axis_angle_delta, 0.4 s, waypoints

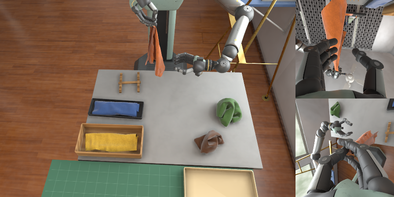R 584 -30 1219, 18 56 -81, 9 -83 -55, 0, tips 0 2 143, 23 -7 143, 0 15 149, -23 -4 143. L 629 94 983, -8 -100 -6, 100 -8 0, 36, tips 0 28 145, 23 -26 146, 0 -26 147, -23 -26 146. Base. Camera 1421 11 1870, -54 -6 -84, -5 100 -4

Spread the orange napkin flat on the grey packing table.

right position: 0.4 -0.2 0.0; rotation: 0.19 0.54 -0.82 17.4; thumb: 0.0 1.1 -0.7; index: 0.0 0.0 0.0; middle: 0.0 -1.8 -0.6; ring: 0.0 0.0 -0.1
left position: 0.0 0.0 0.0; rotation: 0.11 -0.10 0.99 0.2; gripper: 3.6; thumb: 0.0 0.0 0.0; index: 0.0 0.1 0.0; middle: 0.0 -0.1 0.0; ring: 0.0 -0.1 0.0
base: 0.0 0.0 0.0
